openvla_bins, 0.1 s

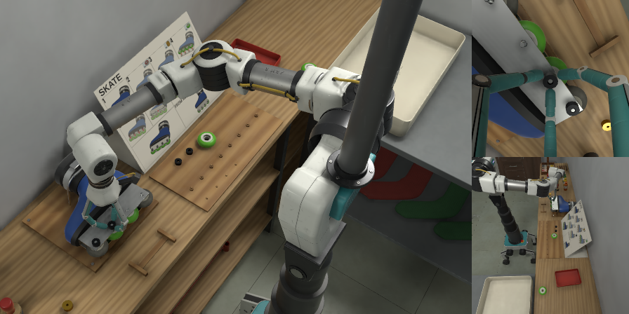R -326 175 1595, -4 60 80, -16 79 -60, 24, tips 0 -18 200, 16 9 199, -16 9 199. Base. Camera 1487, 4 -60 -80

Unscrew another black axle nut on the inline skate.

128 128 128 127 142 147 6 128 130 128 127 128 128 129 127 128 128 128 128
